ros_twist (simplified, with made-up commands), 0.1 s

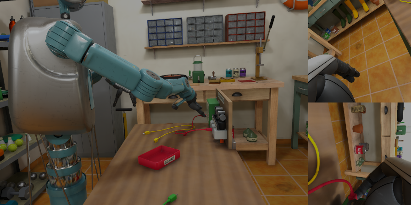R 674 -35 57, 62 -24 -75, 31 95 -5, 0, tips 18 39 124, 16 59 125, 7 44 66. L 341 285 87, -11 0 -99, -99 0 11, 96, tips 15 12 123, 21 -106 124, 4 -106 125. Base. Camera 95 -1102 371, 29 94 -20, 95 -30 -6

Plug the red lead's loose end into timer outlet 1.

right_twist: {linear: {x: -0.007, y: 0.001, z: -0.001}, angular: {x: 0.00, y: 0.00, z: 0.00}}
right_gripper: {position: 0.000}
right_thumb: {thumb_x: 0.000, thumb_y: 0.000, thumb_z: 0.000}
right_index: {index_x: 0.000, index_y: 0.000, index_z: 0.000}
right_middle: {middle_x: 0.000, middle_y: 0.000, middle_z: 0.000}
left_twist: {linear: {x: 0.000, y: 0.000, z: 0.000}, angular: {x: 0.00, y: 0.00, z: 0.00}}
left_gripper: {position: 0.096}
left_thumb: {thumb_x: 0.000, thumb_y: 0.000, thumb_z: 0.000}
left_index: {index_x: 0.000, index_y: 0.000, index_z: 0.000}
left_middle: {middle_x: 0.000, middle_y: 0.000, middle_z: 0.000}
cmd_vel: {linear: {x: 0.000, y: 0.000}, angular: {z: 0.00}}
